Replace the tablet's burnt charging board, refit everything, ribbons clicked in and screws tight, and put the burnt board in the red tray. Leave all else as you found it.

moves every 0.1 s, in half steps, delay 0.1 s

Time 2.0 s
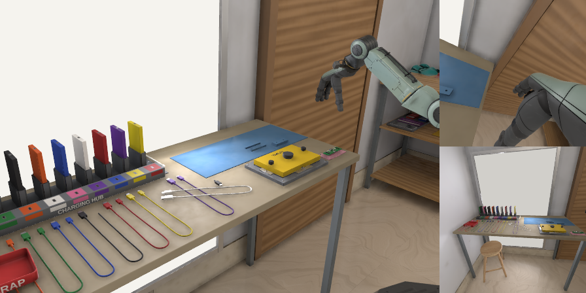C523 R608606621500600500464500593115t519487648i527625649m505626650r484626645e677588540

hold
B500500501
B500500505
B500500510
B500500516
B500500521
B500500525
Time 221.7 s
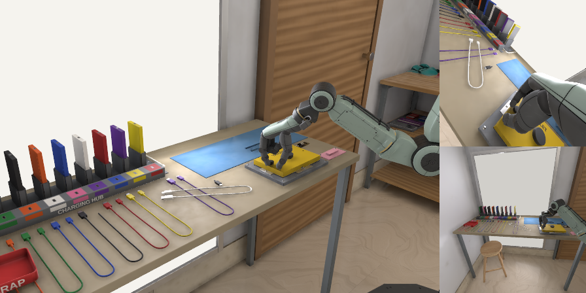C523 R546630534500600500413500550009t523537648i521579650m508552590r487549579e650610507

R521502537
R516502546i498499500
R497502553
R482502558i495499500
R471504546i496496499
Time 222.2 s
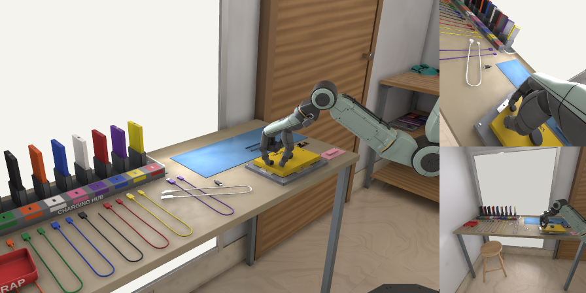C523 R546630538499600500412499548014t519534648i524581651m507552590r487549579e650610508

R465500511
R471500479i499501500
R477500464
R479500463t507501501i500501500
R490500462t514502502
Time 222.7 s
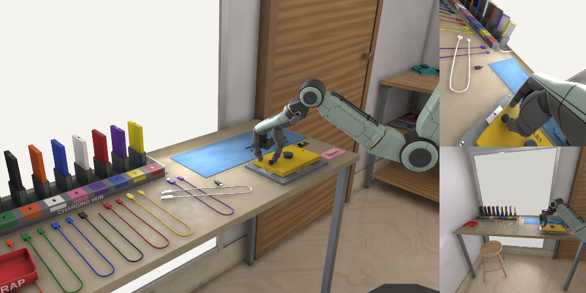C523 R540631542500600500414500550013t508533647i520578650m508552590r487549579e643609510

R511500461t517504502
R527502457t524504502
R535502467t518506500
R535500494t502501500
R527500518t496499500
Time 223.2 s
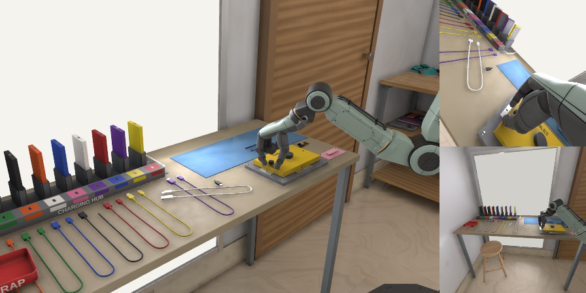C523 R543631534500600500413500550011t523535649i521578650m508552590r487549579e649610507

R520500530t494498500
R522502538
R515502544
R497502553t499500500i495499500
R482502558i494501500
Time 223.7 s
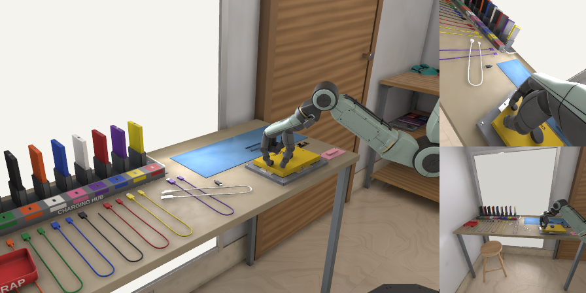C523 R547630535499600499412500547012t520534649i525578650m507552590r487549579e652611507

R476502559
R469500518
R471500479
R476500463i498501499
R478500462t506501500
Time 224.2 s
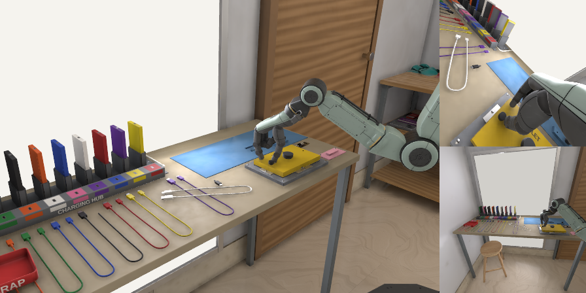C523 R541631544500600500414500550012t514533649i520578650m508552590r487549579e644609510

R481500467t514501501i499500500
Rt517502501
Rt524503502i500499500
Rt528504502
Rt532505502
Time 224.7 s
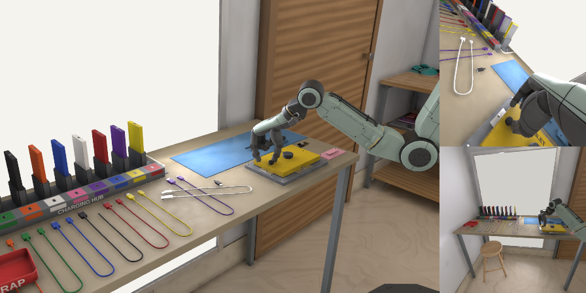C523 R539631540501600501413500550014t499532646i520578650m508552590r487549579e643608509

R499500476t535504502i500502500
R514500466t537505501
R521504471t534506500
R521506505t509504499
R515500526t489498501
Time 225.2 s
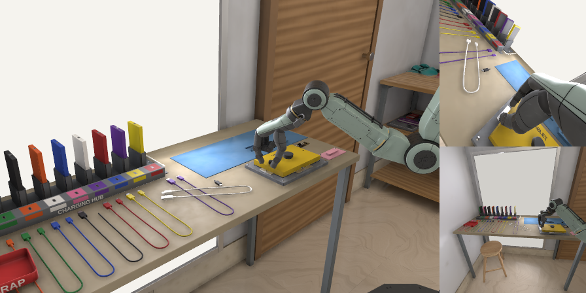C523 R541631535500600500413500549011t534536648i521579650m508552590r487549579e646609508

R510500520t485496501
R503498505
R498494496
R498488496
R500484500t499500500
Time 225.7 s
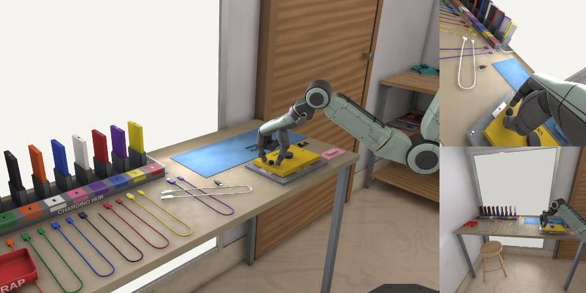C523 R544630539500600500413500550014t521533648i521579650m508552590r487549579e647610508

R502484504
R504486512500502500500
R509490531
R517496556500504500500
R524500580500508500500
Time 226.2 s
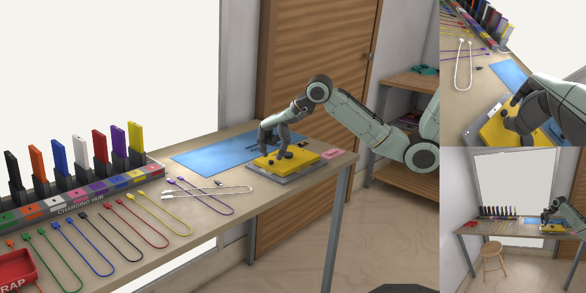C523 R544626541500600500414500551014t520533648i521579650m508552590r487549579e646609510

R528500596500510500500
R528500600500508500500
R531500601502508499500
R531500601502510499500
R531500601500510500500
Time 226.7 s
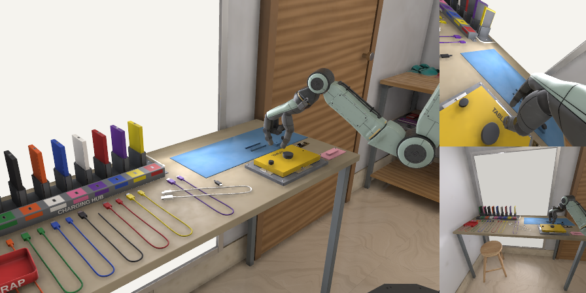C523 R552626568500600500418500557014t520533648i521579650m508552590r487549579e646608516

R531500601500510500500
R531500601502510499500
R527504594502508499500
R523510580503506501500
R518516558503506501500
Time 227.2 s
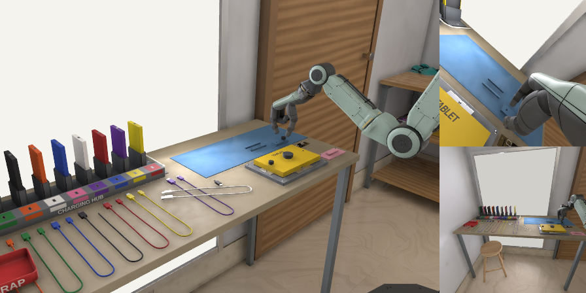C523 R560627593500600499423501564014t520533648i521579650m508552590r487549579e643606527

R512518532
R504518512
R501516502
R500510500
hold
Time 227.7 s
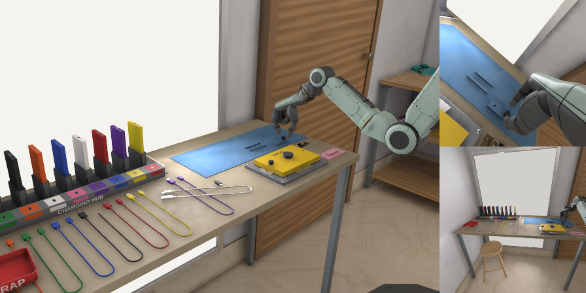C523 R563631605500600500425500566014t520533648i521579650m508552590r487549579e644605530

hold
hold
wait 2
R500504500
R500506500
R500510500
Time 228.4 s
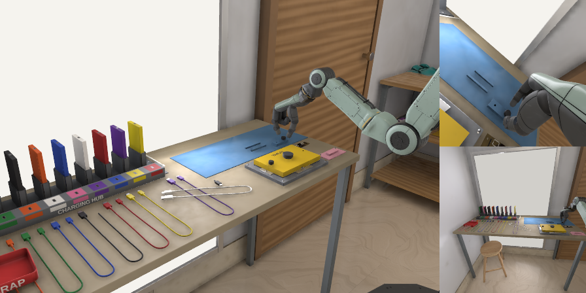C523 R563632605500600500425500566014t520533648i521579650m508552590r487549579e644605529

R499512498
R499512498
R500510500
R500508500
hold
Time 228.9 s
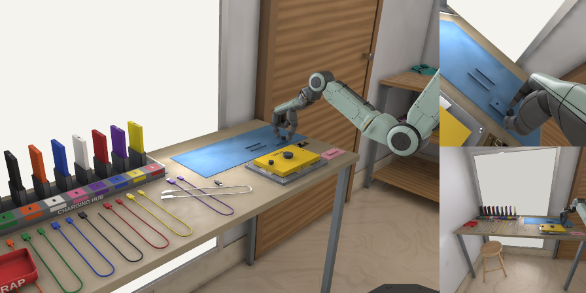C523 R563635604500600500425500566014t520533648i521579650m508552590r487549579e645606529

hold
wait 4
Rt500503500i500497500
Rt500504500i500495500
Rt500504500
Rt500504500i501495500
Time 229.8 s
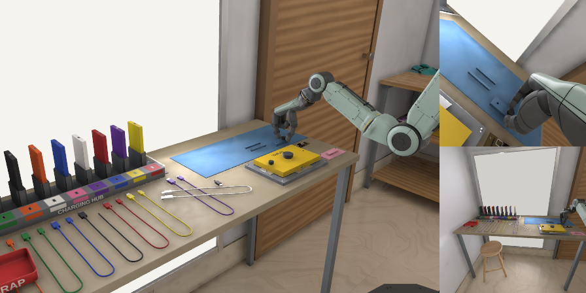C523 R563636604500600500425500566009t520536648i521576650m508552590r487549579e645606529

Rt500503500i501495500
Rt499503500i500495500
Rt500499500i500499500
Rt500504499i500496499m500500498r500500499
Rt501509497i501492497m501499496r500500496
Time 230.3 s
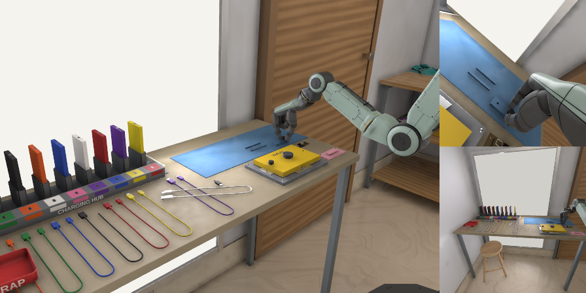C523 R563636604500600500425500566005t519538649i521572650m508552590r487549579e645606529

Rt501511497i501490497
Rm500500496r500500496
Rt502511497i502489496m500500496r500500497
R500496500m500500496r500500497
R500490500t502512497m500500496r500501497
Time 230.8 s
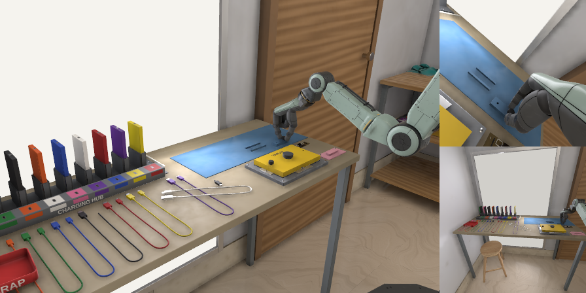C523 R563636604500600500425500566003t519539648i522570650m508552583r487549573e645606529

R502482499m500500496r500501497
R501476497m500500496r500501497
R505474484500498500500r500501497
R512474462499494498500m500501498
R520478438500490500500
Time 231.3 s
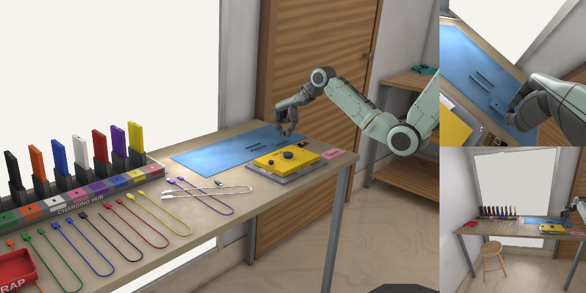C523 R564630602500600500424500565002t520540648i522570650m508552578r487550569e645606529

R527486417500488500500i502488497m500502498r500501499
R532492403499486498500
R534498398497484499500
R529502407497484499500
R525502425499486498500
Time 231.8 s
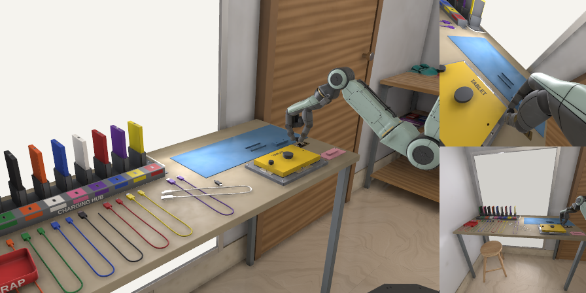C523 R572627578500600500417500555003t520540648i522570650m508554576r486551567e655610516

R517502449
R509502473498496501500
R502502490
hold
R500504500
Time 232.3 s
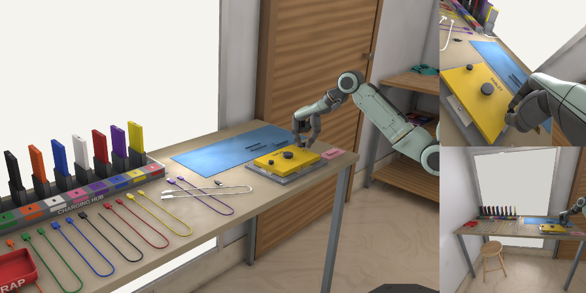C523 R575627568500600501414499550003t520540648i522570650m508554576r486551567e662612509

hold
hold
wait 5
R500504500
R500506500
R499508498
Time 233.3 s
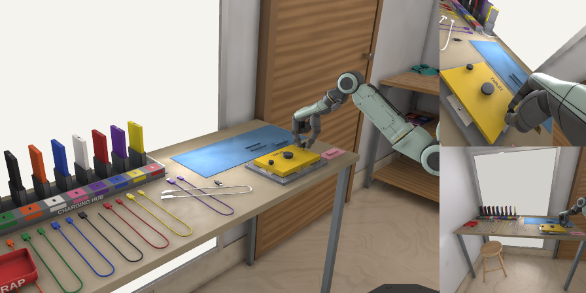C523 R575628568500600500414500550003t520540648i522570650m508554576r486551567e662612509

R499508498
R500508500
R500506500
R500504500
R500502500
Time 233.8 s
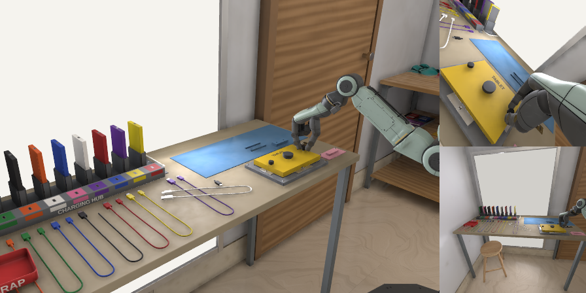C523 R575630568500600500414500550003t520540648i522570650m508554576r486551567e663612508

hold
hold
Rt503512497
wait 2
Rt501506498i500494498
Rt499500500i500499500
Rt500499500i500501500
R500502500
Rt500499500i500501500
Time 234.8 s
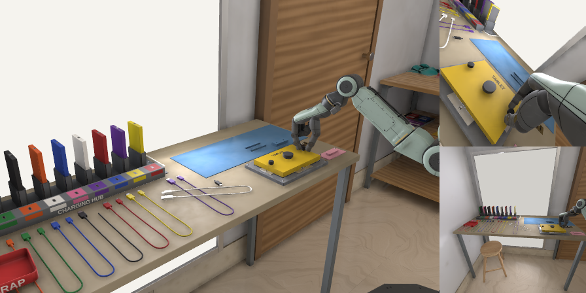C523 R575631568500600500414500550006t520538649i522572651m508554576r486551567e663612508

R501502502i500501500
R506500508t500495500i499506500m500500501r500500501
R508500516t500495500i499508500m500500502r500498506
R495500525i498508499m500498508r500499506
R478500527t500499500m500499505r500499507
R474500506t500501500i499501500m500499508r500499506
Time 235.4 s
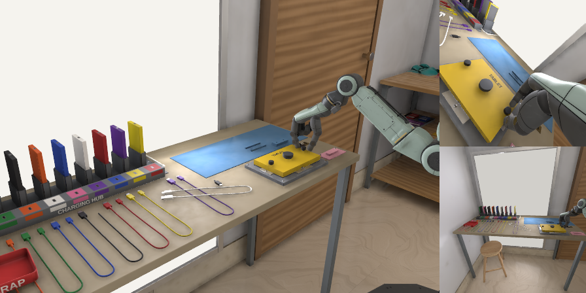C523 R575630571500600500414500550014t519533649i521579650m508553579r487550572e662612509

R478500482i500498501m500500506r500499505
R480500470t503507499i500497500m499500506r500499503
R482500464t508509500
R499500467t512513499
R520500474500500500500t511515498
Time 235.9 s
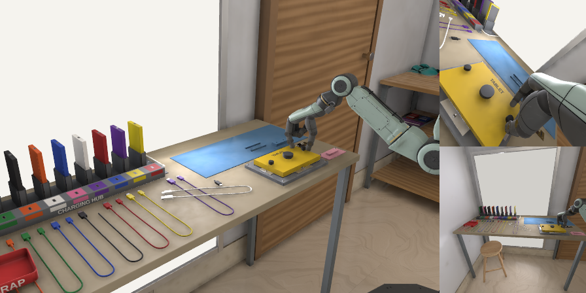C523 R571630568500600500414500550022t513525649i520579650m508552589r487548579e660611510

R535500476t503506499m500500501
R539500480t498498500
R533500499t497496501
R522500521
R519502533t499498500
